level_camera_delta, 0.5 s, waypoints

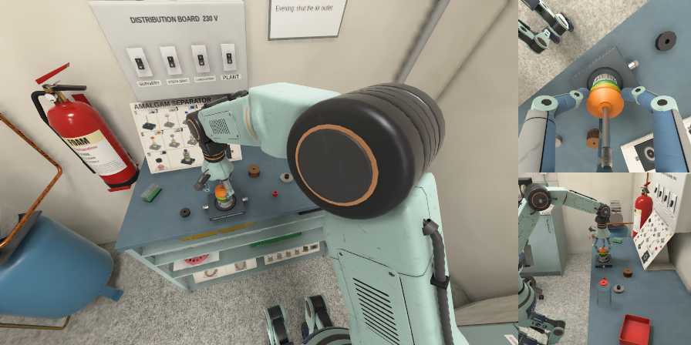R -126 469 375, 0 100 0, -62 -1 79, 52, tips 0 -33 146, 30 18 146, -30 17 147. Base. Head -11 46. Camera 573, 0 72 70, 100 0 0

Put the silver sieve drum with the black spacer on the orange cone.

R501436500500500500518t500490500i507503501m493504500 B500500500 E499500
